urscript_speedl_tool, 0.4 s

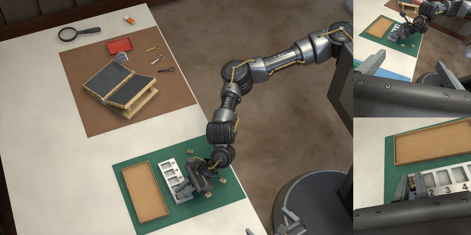R -16 1573 845, -69 67 -29, -39 0 92, 15. L 232 1339 623, -38 48 79, 87 -9 48, 110. Camera 2413, -1 80 60, 100 2 0

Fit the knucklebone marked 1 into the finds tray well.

speedl(in_tool([-0.009, 0.000, 0.010, 0.00, 0.00, 0.00]), a=5) # right
rq_move(226) # right
speedl(in_tool([0.000, 0.000, 0.000, 0.00, 0.00, 0.00]), a=5) # left
rq_move(0) # left
